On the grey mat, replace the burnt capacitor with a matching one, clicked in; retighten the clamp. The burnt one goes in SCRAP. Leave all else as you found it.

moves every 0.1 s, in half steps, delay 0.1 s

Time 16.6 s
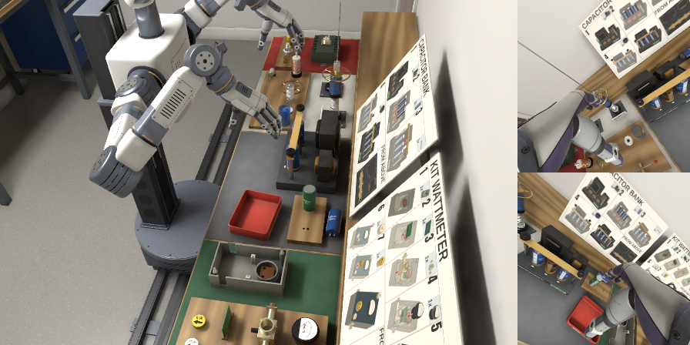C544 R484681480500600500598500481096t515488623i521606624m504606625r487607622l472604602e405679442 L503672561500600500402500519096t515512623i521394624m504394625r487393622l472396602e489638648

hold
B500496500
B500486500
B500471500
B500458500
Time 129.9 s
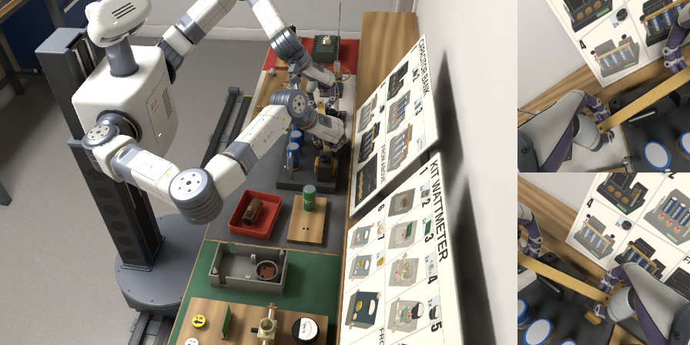C544 R532710494500597525600500498023t515527624i523567625m506563625r490540566l479539559e454679419 L533710539499600495400499502021t515474624i523438626m506436625r490460566l479461560e475643617

Rt500504500i500497501m500497500 Lt500501500i500501499m500505500
R500498500t500499500i500497501m500500499 Lt500501500i500501499m500505500
R500494500i500496500 L500496500t500496499i500505498m500501499
R494482499500502500500i500494499m500500499 L497482499t501489498i500507499m500501499r500499498l500500499
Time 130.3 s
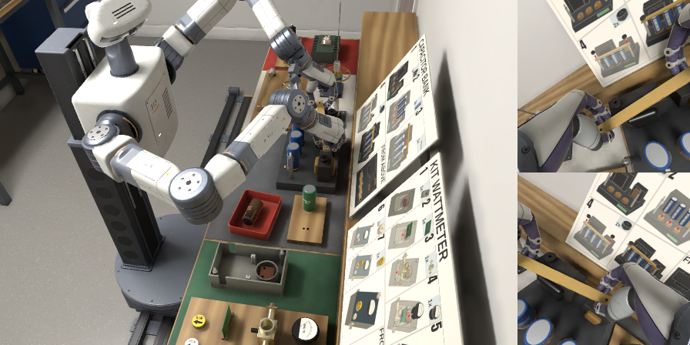C544 R532710494500597525600500498019t515529625i523564626m506562626r490540566l479539559e454679419 L533710539499600495400499502018t515474625i524441626m507441626r490460566l479461560e475643617

R484470498500504500500i500494500 L489468498499502498500t501484496i499508498m499503498r500500497l501500497
R450474492500510500500i500495500 L465472490499510498500t501484496i498508498m499505498
R412488486500516500500i500495500 L440488485500518500500t501487497r500500497l501499497
R395498483500520500500i500494500e453488454 L427498481500522500500t501490498i499507498m500504498r500500497l501499497e484492515
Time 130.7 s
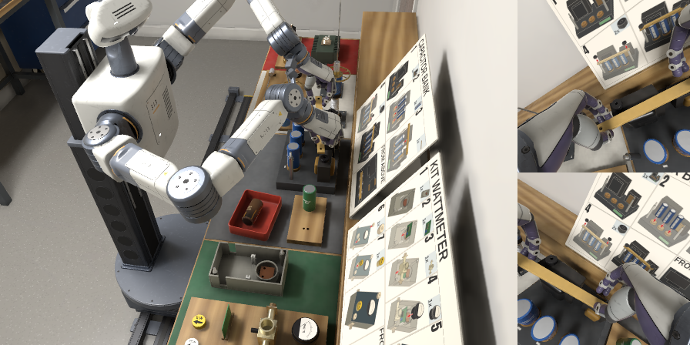C544 R528706494501597525600500495017t515528625i523557626m506562625r490540566l479539559e452676418 L530706538500600494400500504015t515472624i524442626m506441625r490460564l479461557e473641618

R401502484500520500500i500495500e456486462 L433500482500520500500r500500497e484490513
R429508490501514502500t500505499i500499499m500499500 L453506488500514500500m500503499r500500497l500500498
R459512496501508502500t501511498i499498498m500496499r500501498l500501499 L474514493501508502500t500487496i498508497r500500497l500500498
R484512498499504503500t500506500i500499500m500496500r499500500l500500501 L489512495499504503500t499485496i498509497l500500498
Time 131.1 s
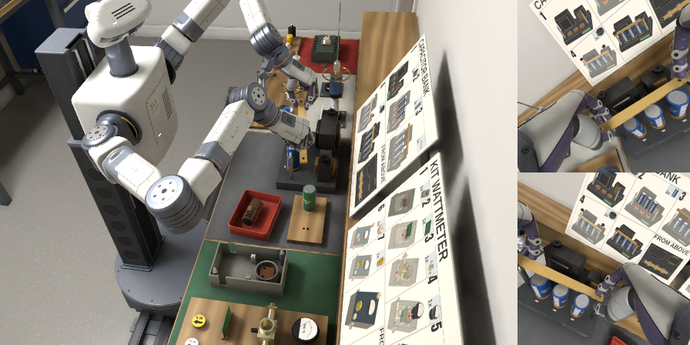C544 R510706491505597525598499482013t515528624i523552625m506561625r490540566l479539559e444675410 L517706535500600495401500517016t517473625i525441626m506443624r491460560l479460554e471640621

Rt500503501m500496501r500500501l500500501 Lt498484495i498510496m500502499r499499498l500499498
Rt499502501m500496501r500500501 Lt497485496i498511496
Rt500504500m500495500 L498498501500502500500t497486496
Rt500506500m500494500 Lr500499499l500499499
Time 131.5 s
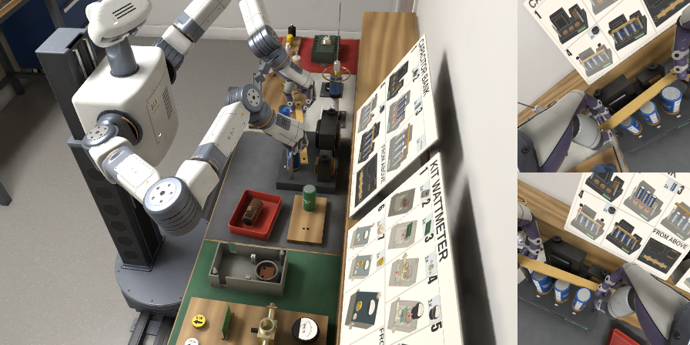C544 R508707490504597525598501481004t515535625i523551626m506557626r490540566l479539560e443675409 L516707534498600494402499519015t518472624i524440626m506443624r490459558l479459552e471640621

Rt500505500 L500500500
Rt500505500m500497500
Rt500505498i500497499m500497498l500500499 Lt496486496r500499499
Rt501509496i499495498m500495497r500500497l500500498
